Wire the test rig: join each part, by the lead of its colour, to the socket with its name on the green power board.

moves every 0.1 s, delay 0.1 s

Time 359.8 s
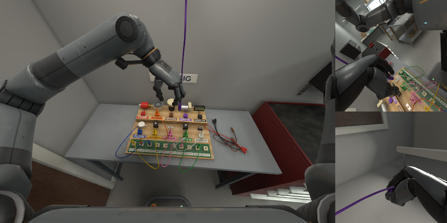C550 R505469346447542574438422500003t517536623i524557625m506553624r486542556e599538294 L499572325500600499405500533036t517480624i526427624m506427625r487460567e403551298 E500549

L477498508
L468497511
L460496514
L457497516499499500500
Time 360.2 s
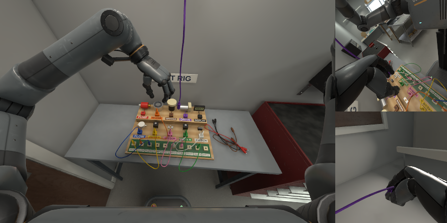C550 R505469346447542574438422500003t517536623i524557625m506553624r486542556e599538294 L488571329500600499405501533036t517480624i526427624m506427625r487460567e398552294 E500549

L463498517498496500500e486497488
L472500517497493500500e490496491
L484502517496490500500
L494504516495486500500
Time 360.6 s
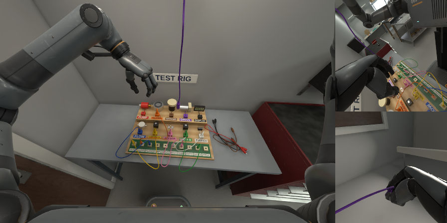C550 R505470346447542574438422500003t517536623i524557625m506553624r486542556e599538294 L473571337501600496403502525036t517480624i526427624m506427625r487460567e392551288 E500549

R501500500 L500505515495484500500
L503505515494483500500
L504506515494483499500
L504506516494483499500
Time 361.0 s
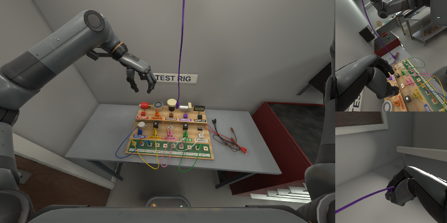C550 R505470346447542574438422500003t517536623i524557625m506553624r486542556e599538294 L473573342503599488400504504036t517480624i526427624m506427625r487460567e392552288 E500549

L504506515494483499500
L504505515494483499500
L504506515494483499500
L504505515494482499500e501497501
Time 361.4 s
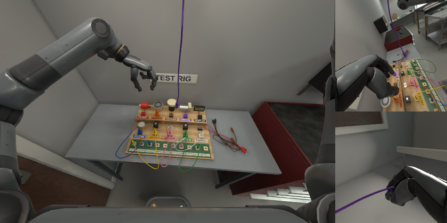C550 R505470346447542574438422500003t517536623i524557625m506553624r486542556e599538294 L475576350510597479403504475036t517480624i526427624m506427625r487460567e393553289 E500549

L504505514494483499500
L505505513495483499500
L510505509496485499500
L516504504496488499500
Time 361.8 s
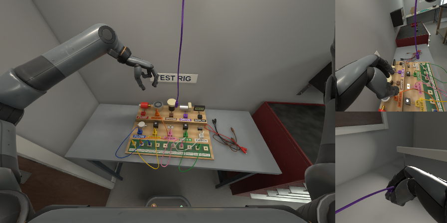C550 R505469346447542574438422500003t517536623i524557625m506553624r486542556e599538294 L477578355516595474412502453036t517480624i526427624m506427625r487460567e393552290 E500549

L520502499497492500500
L522501495498495500500
L519501494
L514500494
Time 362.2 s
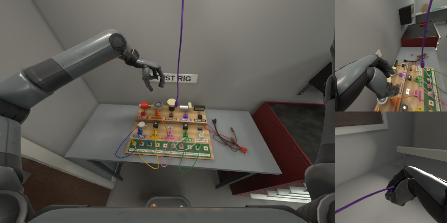C550 R505470346447542574438422500003t517536623i524557625m506553624r486542556e599538294 L486579355520594472419500441036t517480624i526427624m506427625r487460567e395552292 E500549

L508500496
hold
hold
hold
L510503487
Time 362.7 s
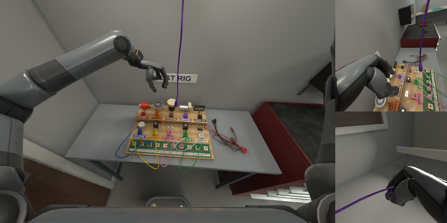C550 R505470346447542574438422500003t517536623i524557625m506553624r486542556e599538294 L489579354520594472419500441036t517480624i526427624m506427625r487460567e396552293 E500549

L521507475e498498498
L526509470
L524507472
L514505483
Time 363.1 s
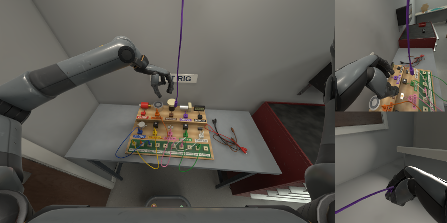C550 R505470346447542574438422500003t517536623i524557625m506553624r486542556e599538294 L497582345520594472419500441036t517480624i526427624m506427625r487460567e396552292 E500549

L505502494
hold
hold
hold
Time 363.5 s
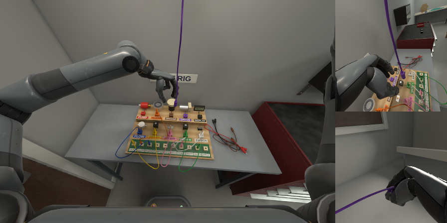C550 R505470346447542574438422500003t517536623i524557625m506553624r486542556e599538294 L500583341520594472419500441036t517480624i526427624m506427625r487460567e396553292 E500549

hold
L510500492t500497500i500502500m500503500
L518500486t500494500i500504500m500505500
L516500486i500504500m500505500
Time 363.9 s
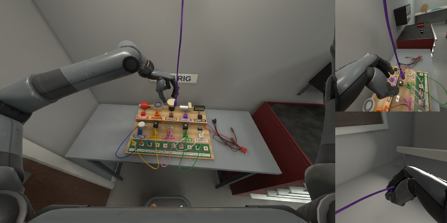C550 R505470346447542574438422500003t517536623i524557625m506553624r486542556e599538294 L502583340520594472419500441035t517479624i526427624m506427625r487460567e396553293 E500549

L509500489t500495500i500504500m500505500
L504500494t500495500i500504500m500505500
Li500504500m500505500
L499499500t500495500i500504500m500505500
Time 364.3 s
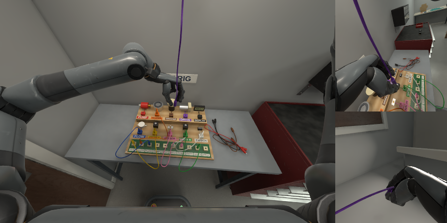C550 R505470346447542574438422500003t517536623i524557625m506553624r486542556e599538294 L506583335520594472419500441023t517472624i525433624m506434625r487460567e397553294 E500549

L499499501t500495500i500504500m500506500
Lt500495500i500504500m500506500
L500500500t500495500i500504500m500506500
Lt500495500i500505500m500506500
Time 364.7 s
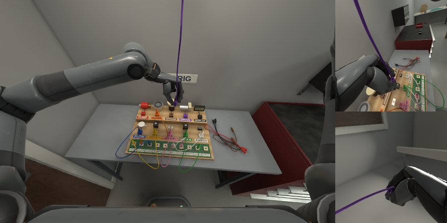C550 R505470346447542574438422500003t517536623i524557625m506553624r486542556e599538294 L506583335520594472419500441011t517467624i525437625m506441625r487460567e398553294 E500549

Lt500495500i500505500m500506500
Lt500496499i500501500m500501499
Lt501490496i500504498m500502497r500500498
Lt502485494i499507497m500504497r500500497
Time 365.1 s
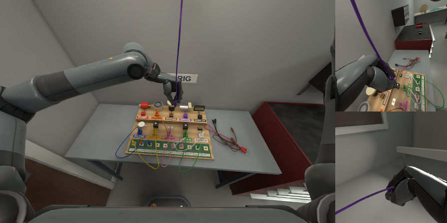C550 R505470346447542574438422500003t517536623i524557625m506553624r486542556e599538294 L506583335520594472419500441005t517465625i525440625m506446625r487460567e398553294 E500549

Lt501490496i500506497m500503498
Li499508497r500500497
Lt502492497i499509497m500501500r500500497
Lt502491497
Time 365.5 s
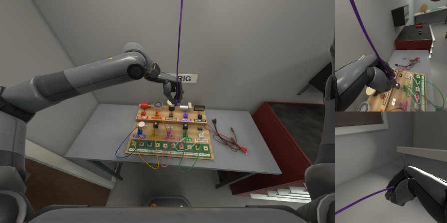C550 R505470346447542574438422500003t517536623i524557625m506553624r486542556e599538294 L506583335520594472419500441002t516461623i525438625m506448623r487460564e397553294 E500549

Lr500500497
hold
hold
Lt501495499i500504499
Lt500499500i500501500r500500501
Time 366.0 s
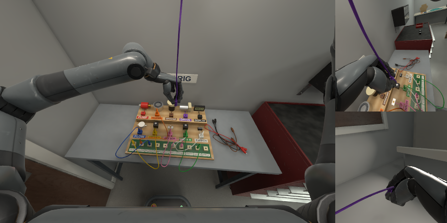C550 R505470346447542574438422500003t517536623i524557625m506553624r486542556e599538294 L506583335520594472419500441002t516462623i525439624m506449623r487460559e397553294 E500549

Lt500501500i500499500m500499500
Lt500501500i500498500m500498500
Lt500502500i500498500m500497500
Lt500503500i500497500m500496500
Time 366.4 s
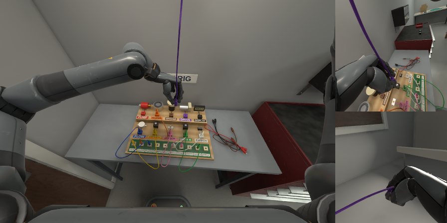C550 R505470346447542574438422500003t517536623i524557625m506553624r486542556e599538294 L506583335520594472419500441005t516463623i525437625m506448623r487460560e397553294 E500549

Lt500509500i501492500m500486501r500500503
Lt501509500i501493500m500487501r500500504
Lt501508500i500497500m500490501r500500505
Li500501500m500496501
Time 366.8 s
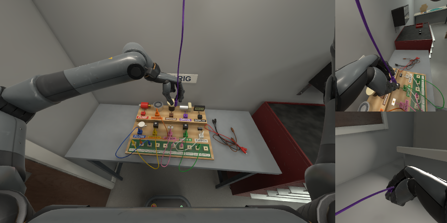C550 R505470346447542574438422500003t517536623i524557625m506553624r486542556e599538294 L506583335520594472419500441021t516470623i526430625m506436624r487460563e397553294 E500549

Li500502500r500500502
Lr500500501
Lm500499500r500500501
hold
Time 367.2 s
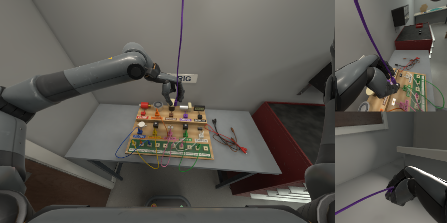C550 R505470346447542574438422500003t517536623i524557625m506553624r486542556e599538294 L506583335520594472419500441026t517474623i526431625m506432625r487460566e397553294 E500549

hold
hold
hold
hold
L496501511t500506500i500495500m500495500
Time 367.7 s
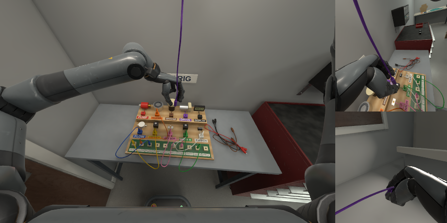C550 R505470346447542574438422500003t517536623i524557625m506553624r486542556e599538294 L506583335520594472419500441027t517474623i525431625m506432624r487460567e397553294 E500549

L493503520
L494502515
hold
L500500500
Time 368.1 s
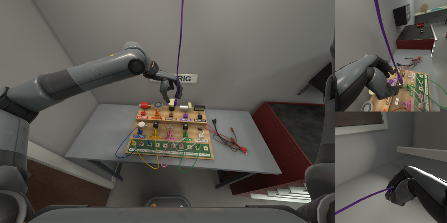C550 R505470346447542574438422500003t517536623i524557625m506553624r486542556e599538293 L504584341520594472419500441036t517480623i526427625m506427624r487460567e398554294 E500549

L500500499
hold
hold
hold
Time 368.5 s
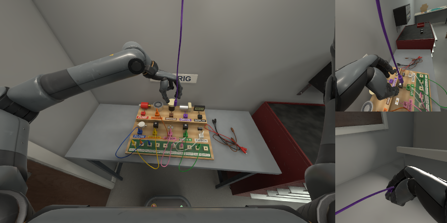C550 R505470346447542574438422500003t517536623i524557625m506553624r486542556e599538294 L504584341520594472419500441037t517480623i526426625m506427625r487460567e398554295 E500549

L505499493500499500500t500495500i499506500m500505500
L509499485
L509499485i499506500m500505500e500496500
L507499490t500497500i499506500m500505500e499495500
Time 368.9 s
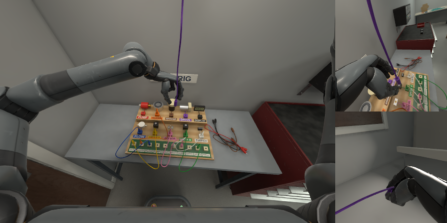C550 R505470346447542574438422500003t517536623i524557625m506553624r486542556e599538293 L506584338520594472420500440030t517477623i526431625m506430625r487460567e398553294 E500549

L504500495t500497500i499506500m500505500e499497500
Li499506500m500505500e500501500
Lt500497500i499506499m500505500
Lt500497500i499506499m500505500
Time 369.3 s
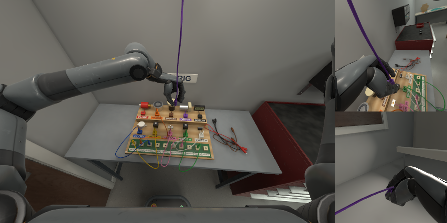C550 R505469346447542574438422500003t517536623i524557625m506553624r486542556e599538294 L508583335521594472420500440020t517474623i525438625m506436625r487460567e398552294 E500549

Lt500496500i499506500m500505500
L500499500t500496500m500505500
Lt500496500i500504500m500505500
Lt500496500i500504500m500505500
